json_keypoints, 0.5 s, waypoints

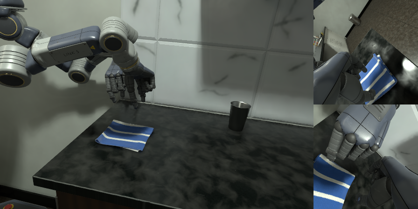R 622 114 973, 21 -2 -98, 12 99 0, 28, tips 15 17 124, 15 77 125, 6 43 74, -10 41 66, -21 39 59. L 530 166 960, 21 -3 -98, 10 99 -1, 29, tips 15 -17 124, 15 -77 125, 6 -44 74, -10 -40 66, -22 -39 59. Camera 795 -523 1219, -17 92 -36, 98 21 7
{"right": {"points": [596.9, 117.0, 1089.9, 619.3, 90.5, 972.6, 625.1, 138.3, 972.8], "thumb": [15.1, 16.9, 124.2], "index": [15.3, 76.7, 125.1], "middle": [6.4, 43.5, 74.1], "ring": [-9.9, 40.6, 65.7], "little": [-21.0, 39.3, 59.1]}, "left": {"points": [505.3, 169.3, 1077.6, 532.7, 190.1, 960.0, 527.6, 141.6, 960.4], "thumb": [14.6, -16.7, 124.0], "index": [15.3, -77.0, 125.3], "middle": [6.3, -43.9, 74.5], "ring": [-9.8, -40.3, 66.1], "little": [-21.6, -38.5, 59.1]}}

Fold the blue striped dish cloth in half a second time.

{"right": {"points": [586.9, 27.7, 1099.5, 608.4, 0.5, 982.2, 614.3, 48.6, 982.1], "thumb": [15.1, 17.0, 124.3], "middle": [6.4, 43.6, 73.7], "ring": [-10.2, 41.0, 65.5], "little": [-21.5, 39.5, 58.7]}, "left": {"points": [510.2, 152.2, 1085.1, 537.6, 172.9, 967.6, 532.6, 124.4, 968.0], "thumb": [14.6, -16.9, 124.0], "index": [15.4, -77.5, 125.4], "middle": [6.3, -43.9, 74.6], "ring": [-9.8, -40.3, 66.2], "little": [-21.4, -38.6, 59.1]}}
